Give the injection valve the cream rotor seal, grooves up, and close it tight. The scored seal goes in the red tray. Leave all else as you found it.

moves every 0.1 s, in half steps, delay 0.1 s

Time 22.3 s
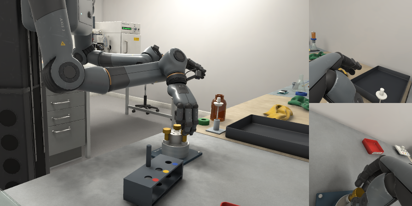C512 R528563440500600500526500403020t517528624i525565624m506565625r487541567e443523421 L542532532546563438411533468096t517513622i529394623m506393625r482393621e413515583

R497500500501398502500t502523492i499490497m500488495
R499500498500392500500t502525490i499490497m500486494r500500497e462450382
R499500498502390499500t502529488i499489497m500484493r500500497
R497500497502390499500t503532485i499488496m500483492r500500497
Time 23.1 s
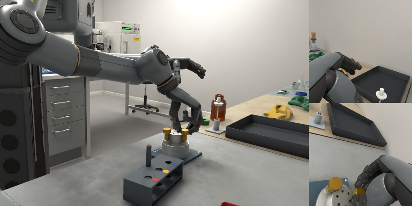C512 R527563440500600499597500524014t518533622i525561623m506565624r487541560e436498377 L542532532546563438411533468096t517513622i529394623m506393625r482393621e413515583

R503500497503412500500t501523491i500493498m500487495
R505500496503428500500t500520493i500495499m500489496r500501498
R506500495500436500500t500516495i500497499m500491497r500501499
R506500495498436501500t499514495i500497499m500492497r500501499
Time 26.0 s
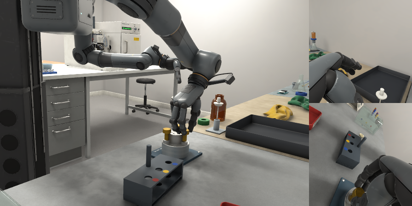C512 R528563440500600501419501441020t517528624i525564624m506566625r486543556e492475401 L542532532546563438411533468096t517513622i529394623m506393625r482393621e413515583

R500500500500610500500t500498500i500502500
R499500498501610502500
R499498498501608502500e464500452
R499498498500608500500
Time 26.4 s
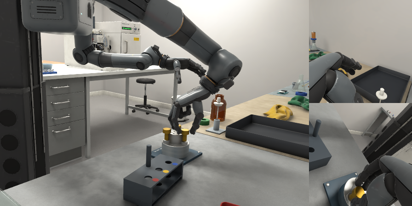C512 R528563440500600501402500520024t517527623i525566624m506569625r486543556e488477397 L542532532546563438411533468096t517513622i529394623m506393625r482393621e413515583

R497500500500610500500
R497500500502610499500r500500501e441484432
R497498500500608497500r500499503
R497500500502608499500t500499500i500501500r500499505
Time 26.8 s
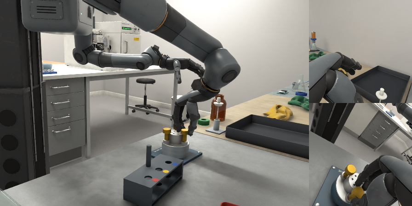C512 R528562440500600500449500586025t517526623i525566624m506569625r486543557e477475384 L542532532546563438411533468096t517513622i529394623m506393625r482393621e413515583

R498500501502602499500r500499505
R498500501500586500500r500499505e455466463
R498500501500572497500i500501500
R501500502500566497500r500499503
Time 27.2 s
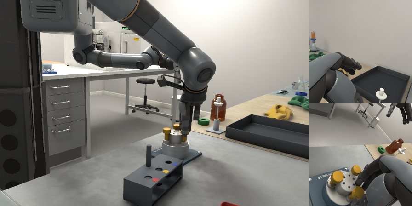C512 R528562440500600500518500598026t517526623i525567624m506569625r487541563e465469373 L542532532546563438411533468096t517513622i529394623m506393625r482393621e414515583

R498500504502562499500e457508481
R495500507502560499500e437548485
R494500505500560497500r500500501e428570493
R497500505499568498500r500500501e425584504
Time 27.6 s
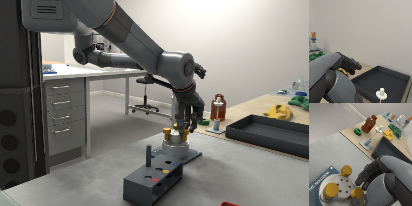C512 R528562440499600501561500579026t517526623i525568624m506569625r487540565e456471369 L542532532546563438411533468096t517513622i529394623m506393625r482393621e413515583

R501500504499582498500r500500501
R503500503497596497500r500500501
R503500500497606497500
R502498499497610497500
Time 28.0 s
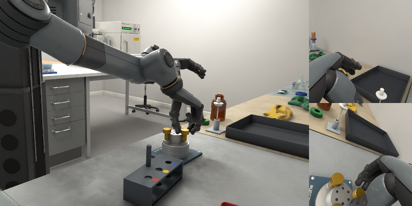C512 R527562440499600501596500526026t517526623i525568624m506569625r487540566e440492374 L542532532546563438411533468096t517513622i529394623m506393625r482393621e414515583

R503498500499612498500e483600599
R503498500497612500500
R504498502497610500500
R503498503497610500500e537556619
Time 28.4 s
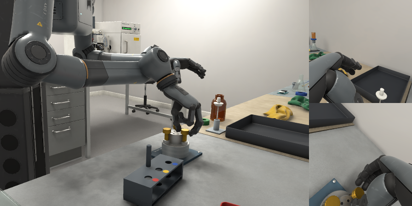C512 R528563440500600502584501446026t517526623i525568624m506569625r487540567e435513394 L542532532546563438411533468096t517513622i529394623m506393625r482393621e414515583

R501498502496612501500
R500498503496596501500
R498498504497554503500
R498498501498518501500
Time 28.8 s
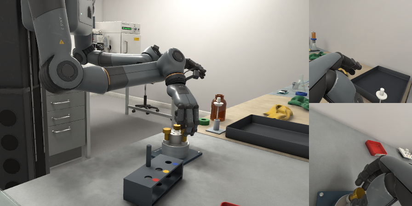C512 R528563440500600501525501403026t517525623i525568624m506569625r487540567e442523418 L542532532546563438411533468096t517513622i529394623m506393625r482393621e413515583

hold
hold
hold
R500498503498498501500t500501500m500498499
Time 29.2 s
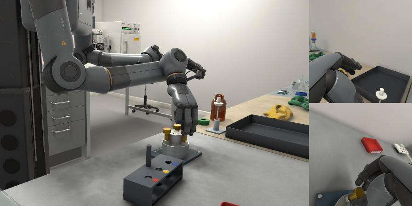C512 R528563440500600501522501402026t517525623i525568624m506569625r487540567e444523421 L542532532546563438411533468096t517513622i529394623m506393625r482393621e413515583

R501498502500496500500t500505500i500496500m500494499
hold
R499500498500490500500m500500501
R500500500500456500500t501507498i500498499m500497498e482490449
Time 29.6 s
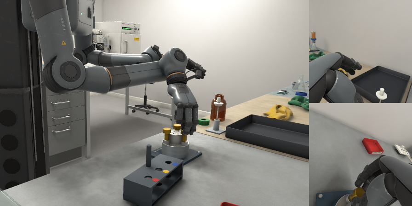C512 R528563440500600501525501403020t517529624i525565624m506566625r487540567e443523421 L542532532546563438411533468096t517513622i529394623m506393625r482393621e414515583

R498500501500418500500t503525491i499490497m500488495r500500498
R497500500500398500500t504535484i499484494m500482491r500500497
R496500498500392500500t504536482i499484494m500480491e463450381
R497500497500390500500t504538480i499485494m500479490r500500497
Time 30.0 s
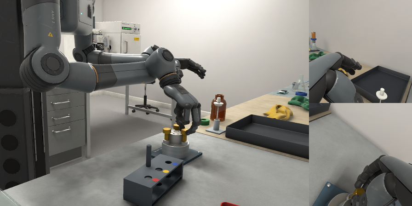C512 R528563440500600500576500435013t519533623i525561623m506565624r487540564e438519405 L542532532546563438411533468096t517513622i529394623m506393625r482393621e413515583

R499500496502388499500t503536481m500480490r500500497
R499500496502388499500t502532484i499487495m500482492e504404394
R500500494500390500500t501527488i499490497m500485494r500500497
R502500496501394502500t500521491i500493497m500488495
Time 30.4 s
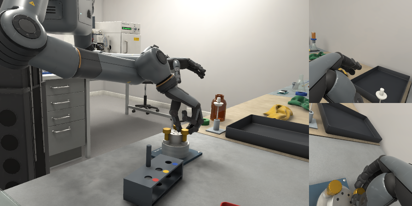C512 R527562441501600499599500513013t519533622i525561623m506565624r487540561e435503381 L542532532546563438411533468096t517513622i529394623m506393625r482393621e413515583

R502500496501398502500t499516494i500496499m500491497r500501497
R505500496503412500500t498512496i500498499m500493497r500501497
R506500495503428500500t498514496m500491497
R506500495500436500500t499519493i500495498m500490496r500501498
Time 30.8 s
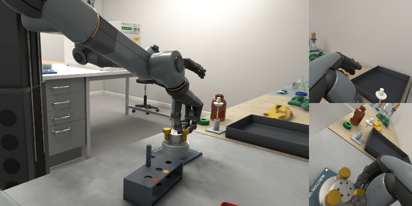C512 R527562441500600500567500575015t518531623i525561623m506565624r487541558e448479369 L542532532546563438411533468096t517513622i529394623m506393625r482393621e414515583

R506500495500436500500t500525490i500493498m500487495 L501500502
R508500493500434500500t501531486i499489496m500484493r500501500
R507500496500432500500t502535483i499486495m500481491r500501500
R509498498500426500500
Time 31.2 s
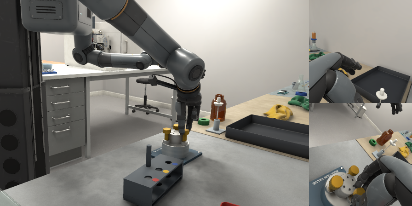C512 R527562440501600500524500597013t519533622i525561623m506565624r486542557e461468371 L542532533546563438411533468096t517513622i529394623m506393625r482393621e413515583

R510498499500410500500t501534484
R508498501500396500500t500530486i499488496m500482492
R510498502500390500500t499527488i499490496m500485494e569526562 L503502500
R508498503500388500500t499523491i500493498m500487495e573518569
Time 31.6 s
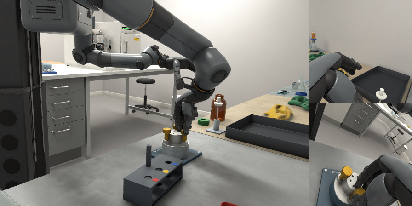C512 R527562439501600500456500590013t518533622i525561623m506565624r486543556e471474378 L542532532546563438411533468096t517513622i529394623m506393625r482393621e413515583

R507498505500388500500t498519493i500494498m500489496e570512572
R508498506498388501500t498516494i500496498m500490496e561506571
R507498508498388501500t498514495i500497499m500491497 L500500503
R505498509500388500500t498513495m500490496
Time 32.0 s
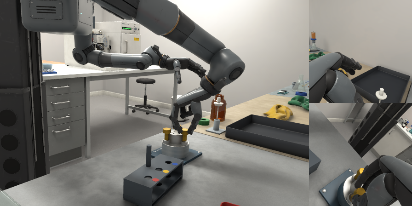C512 R528562439500600501404500528014t517533622i525561623m506566624r486543556e485477392 L542532532546563438411533468096t517513622i529394623m506393625r482393621e414515583

R502498509500388500500t499520492i500493498m500486494
R499498508499388498500t500526490i499490497m500483493e523488530
R499498508499388498500t501531486i499487495m500481491
R498498507500398500500t502533485i499487495m500480491
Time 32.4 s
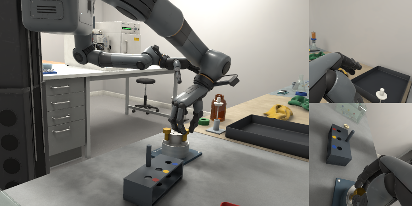C512 R529562439501600501415501448014t517533622i525561623m506566624r486543556e491476401 L542532532546563438411533468096t517513622i529394623m506393625r482393621e413515583

R495498507498440501500t502531485i499488495m500481491
R494498505500480500500t501528487i499490496m500482492
R495498504500496500500t501526489i500492497m500484493
Rt500523491m500485494
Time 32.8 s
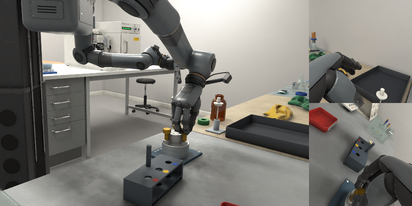C512 R529562440500600501440501420013t517533622i525560623m506566624r486543556e492474401 L542532532546563438411533468096t517513622i529394623m506393625r482393621e413515583

Rt500516494i500495498m500489496
Rt500505499i500498500m500497499
R495498504500512500500t500499500i500501500m500501500
R494498502500550500500t500499500i500501500m500501500
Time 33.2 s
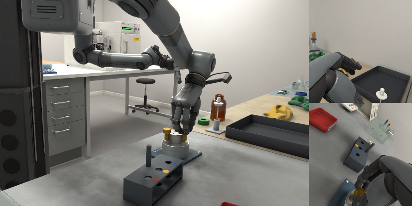C512 R529562440500600501439501421015t517532623i525561623m506566624r486543556e492474401 L542532532546563438411533468096t517513622i529394623m506393625r482393621e413515583

R494500502500586500500t500499500i500502500m500502500
R497500503500604500500t500499500i500502500m500502500e489512491
R498500501500608500500
R499500498503610500500t500500499m500499500
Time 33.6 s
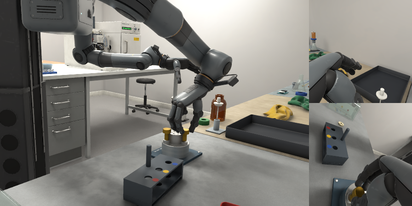C512 R528562440501600500403501474021t517529623i525565624m506569624r486543556e491476401 L542532532546563438411533468096t517513622i529394623m506393625r482393621e413515583

R497500497503610500500i500499499e467500452
R499498498500610500500t500500499
R498498501500608500500i500499499
R497500500500608500500e442488433 L500500500
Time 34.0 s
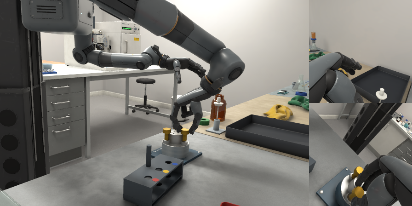C512 R528562440500600500416500554021t517528622i525566623m506567624r486543556e484477391 L542532532546563438411533468096t517513622i529394623m506393625r482393621e413515583

R497500500502610499500
R497500500502610499500i500499500
R497500500502606499500t500501500i500498500
R498500501502590499500e452464460
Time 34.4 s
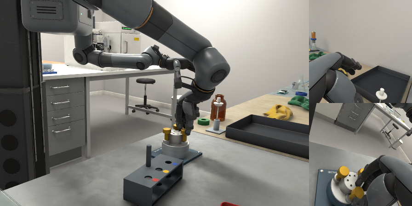C512 R528562440500600500484500599022t517528622i525565623m506567624r486543556e470474377 L542532532546563438411533468096t517513622i529394623m506393625r482393621e414515583

R500500500499574498500
R500500500499568498500
R498502501502566499500e455508481
R498500504503564500500e436548487
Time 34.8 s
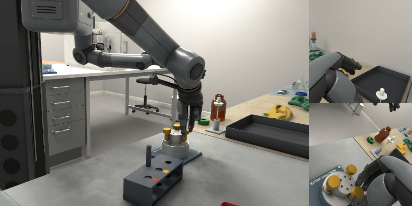C512 R528562440500600499540501592021t516528622i525565623m506567624r486543556e462467371 L542532533546563438411533468096t517513622i529394623m506393625r482393621e414515583

R498500504502562499500e428572496
R498500504499568498500t501502500
R500502506499582498500t501503500i500499500
R503502503499596498500
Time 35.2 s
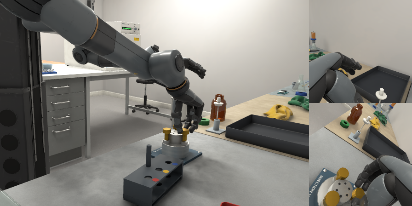C512 R527562440500600500579500561021t516527622i525564623m506567624r486543556e447480369 L542532532546563438411533468096t517513622i529394623m506393625r482393621e414515583

R504500499499604498500
R503498497499610498500t501503499 L500500500
R502500499499612498500
R503502500497612500500e505586610
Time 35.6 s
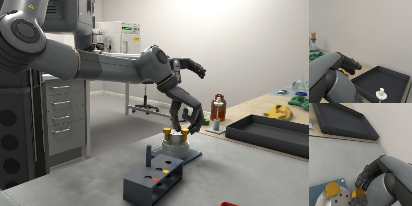C512 R528562440500600501599500487020t517528623i525563623m506567624r486543556e434504383 L542532532546563438411533468096t517513622i529394623m506393625r482393621e414515583

R503502500498612501500t501503499
R503500500498612501500t501504499e539556619
R503500500497612503500
R500500500497602503500
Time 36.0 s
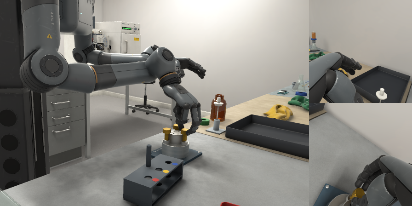C512 R528562440501600501557500418020t517528622i525563623m506567624r486543556e437520407 L542532532546563438411533468096t517513622i529394623m506393625r482393621e413515583

R498500501497560503500t500505499
R498502501500520503500
R497502500t500504499
hold
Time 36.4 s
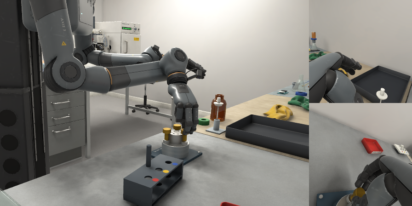C512 R528562440501600501522501403019t517530622i525563623m506568624r486543556e443523422 L542532533546563438411533468096t517513622i529394623m506393625r482393621e413515583

Rt501509498m500495498r500497510
R498500501498498501500t503528490i499489497m500485494r500498508
R499500498t506543476i498479491m500476488r500499504
R499500498500498500500t506543475i498477491m500475488r500500497
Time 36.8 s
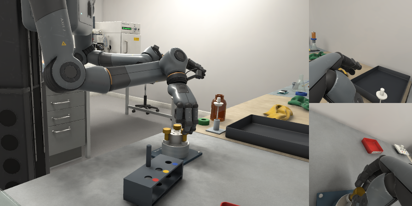C512 R528563440500600500523500403015t518533622i525563623m506566624r487540564e443523422 L542532533546563438411533468096t517513622i529394623m506393625r482393621e413515583

R497500497500488500500t505538479i498480492m500478489r500500497
R497500497500452500500t505539478i498479492m500477489r500500497e479492442
R497500497500414500500t506541476i498478491m500476488r500500497
R497500497500396500500t506539478i498480492m500477489
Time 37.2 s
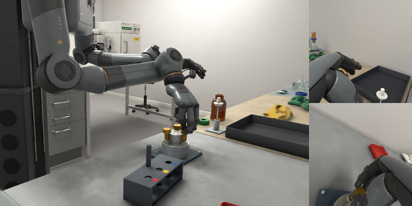C512 R528562440500600500546500411014t517533622i525562623m506566624r487541560e441523417 L542532533546563438411533468096t517513622i529394623m506393625r482393621e413515583

R499500496500390500500t505534483i499484494m500480492r500501498e463448381
R499502496500388500500t503529487i499488495m500484493r500501498
R499502496500388500500t502524491i499491497m500487495
R500502494500388500500t501519494i500493498m500489496r500501499e509406394
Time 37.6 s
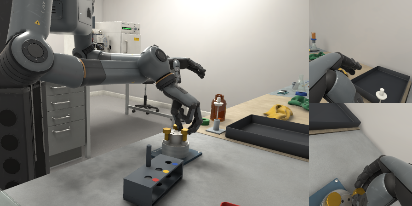C512 R527562441500600500596500474014t518533622i525561623m506565624r487542557e434513393 L542532532546563438411533468096t517513622i529394623m506393625r482393621e413515583

R502502496501390502500t500515495i500495499m500491497
R502502496501392502500t500514496i500496499m500493498
R502502496503398500500m500493497r500501500
R503502497503412500500t500519493i500493498m500491496
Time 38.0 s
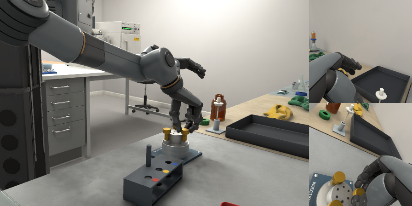C512 R527562441500600499585500552015t518531623i525562624m506565625r486542557e440491373 L542532532546563438411533468096t517513622i529394623m506393625r482393621e414515583

R505502496500426500500t501525490i499491497m500488495 L501502502
R506502495500432500500t501528488i499489496m500487494
R506502495500432500500t502531486i499488495m500485493
R507502496500430500500i499487495m500484493
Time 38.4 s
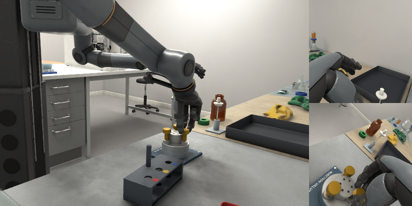C512 R527562440500600499544500590014t518533622i525561623m506565624r486543557e456472369 L542532532546563438411533468096t517513622i529394623m506393625r482393621e413515583

R509502498503428500500t501530486
R507500499503418500500t501528488i499488496m500485494
R508500501500404500500t500526489i499489496m500486494
R510500502500392500500t500524490i499490496
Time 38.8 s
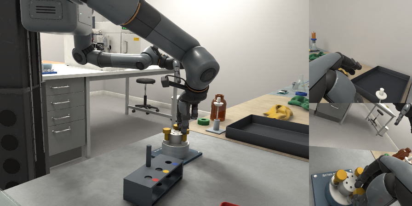C512 R527562439501600500487500599014t518533622i525562623m506566624r486543557e465472374 L542532532546563438411533468096t517513622i529394623m506393625r482393621e413515583

R508500503501388502500t499522491i499491497m500488495e573522566
R507500505500388500500t499521492e573510569
R507500505500388500500t499520492i499492497 L503500500
R505500506500388500500m500488496
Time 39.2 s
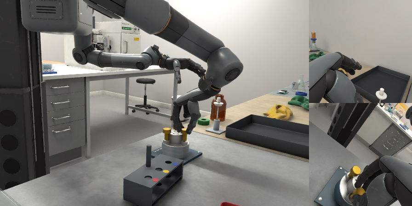C512 R527562439501600501418500558014t518533622i525562623m506566624r486543557e479477386 L542532532546563438411533468096t517513622i529394623m506393625r482393621e413515583

R504500507500388500500
R502500509498388501500t499522491i499490497m500487495e535496549
R501500507498388501500t500525490i499489496m500485494e528492539
R499500508500388500500t500526489i499488496
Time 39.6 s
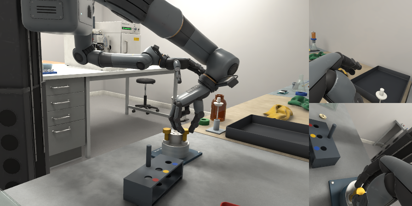C512 R528562439500600501402501478014t517533622i525562623m506566625r486543557e489478398 L542532532546563438411533468096t517513622i529394623m506393625r482393621e414515583

R498500507500388500500e515480511 L498500501
R497500505500414500500t500525490i499489497
R495500504500458500500e508484503
R495500504500488500500t501523491i499491497
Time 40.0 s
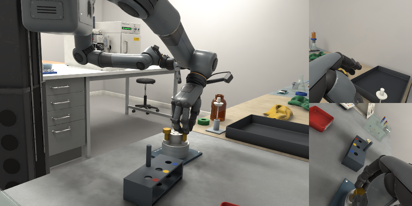C512 R529562440500600501438501421014t517533622i525561624m506566625r486543557e492474401 L542532532546563438411533468096t517513622i529394623m506393625r482393621e413515583

Rt500521492i500492497m500487495
Rt500518494i500494498m500489496
Rt500510497i500497499m500494498
Rt500501500i500499500m500499500
R494502502500518500500t500499500i500501500m500501500
R496502501500550500500t500499500i500501500m500502500
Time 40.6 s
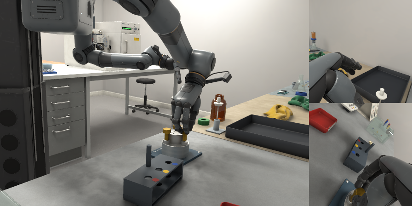C512 R529562440501600501440501420016t517532623i525562624m506567625r486543557e493473401 L542532532546563438411533468096t517513622i529394623m506393625r482393621e413515583

R496502501501578502500t500499500i500502500m500502500
R496500501501596502500t500499500i500502500m500503500
R497500500501606502500t500499499i500502500m500501500e485508479
R499500498500610500500t500499499
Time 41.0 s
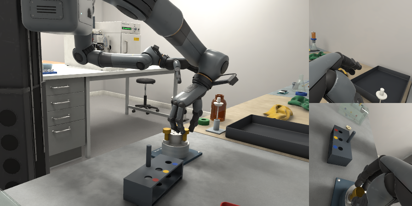C512 R528562440500600501407501462021t516529623i525565624m506569625r486543557e491476401 L542532532546563438411533468096t517513622i529394623m506393625r482393621e413515583

R499500498500610500500m500499500
R497500500502608499500e460498445
R499500498502608499500
R499498498500610500500
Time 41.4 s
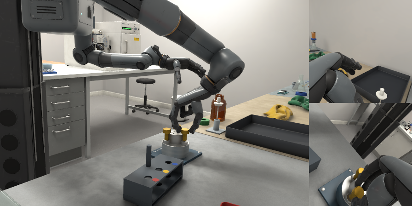C512 R528562440501600500410500543023t516528622i525566624m506569625r486543557e484477392 L542532532546563438411533468096t517513622i529394623m506393625r482393621e413515583

R497500500500610500500e435482434
R497500500502610499500i500499499
R497500500502604499500i500499500
R497500500502592499500i500499500e449466457
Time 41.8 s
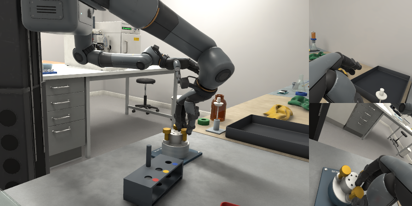C512 R528562440500600500472500596023t516528622i525566624m506569625r486543557e471473378 L542532532546563438411533468096t517513622i529394623m506393625r482393621e414515583

R498500501500582497500
R498500501500574497500
R498500504500566497500e455508481
R497500505502562499500e440542486
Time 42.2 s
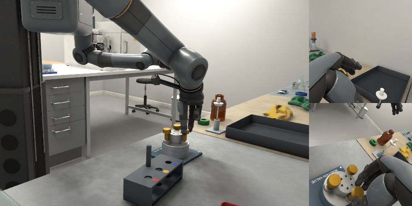C512 R528562440500600500535500594023t516528622i525566624m506569625r486543557e462467370 L542532532546563438411533468096t517513622i529394623m506393625r482393621e414515583

R497500505502564499500e427572495
R497500505500572497500t500501500
R498500504499578498500
R503500503499588498500t500502500
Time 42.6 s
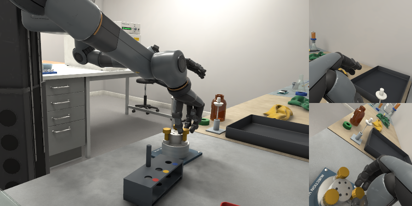C512 R527562440499600501576500565023t516527622i525565624m506569625r486543557e447480369 L542532532546563438411533468096t517513622i529394623m506393625r482393621e414515583

R504500502497600497500t500501500
R503498500497608497500
R503498503497612497500
R503498503497612500500t501502500e506588608
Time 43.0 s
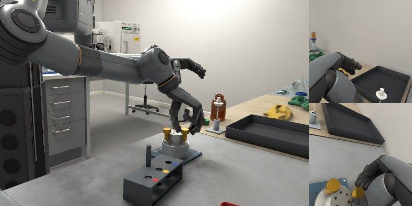C512 R528562440500600501600500498023t516527622i525565624m506569625r486543557e434503382 L542532532546563438411533468096t517513622i529394623m506393625r482393621e414515583

R503498503497610500500
R503498503497582500500
R500498503497538500500
hold
